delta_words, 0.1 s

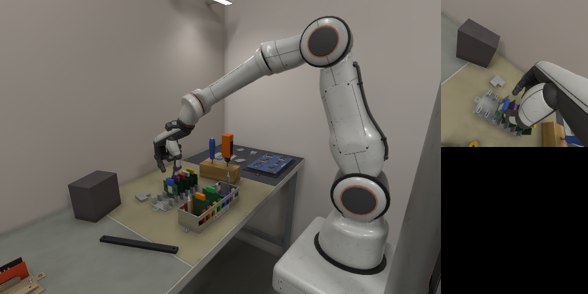R -201 358 837, 0 100 0, -82 0 58, 26, tips 21 33 177, 21 100 178, 9 61 106, -14 57 94, -30 55 84. Base. Camera 494, 0 30 95, 100 1 0

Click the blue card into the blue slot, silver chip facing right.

R down 15 tipaway 0 close 1t500500500i500499500m500500500r500500500l500501499 B500500500
